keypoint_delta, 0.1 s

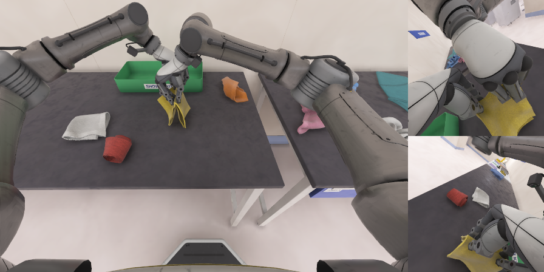R -113 336 467, 6 100 0, -100 6 0, 4, tips 16 33 135, 25 53 135, 6 55 136, -11 50 131. L -102 333 558, 6 100 -1, -100 6 0, 3, tips 16 -36 135, 26 -55 136, 2 -55 134, -12 -50 131. Base. Head 0 49. Camera 482, 0 75 66, 100 0 0

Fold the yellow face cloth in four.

R495505499525493500534498500t507547476i492475486m500485491r500495497 L494504500534499501525495501t507452475i492526486m504511494r501505497 B500500500 E500500
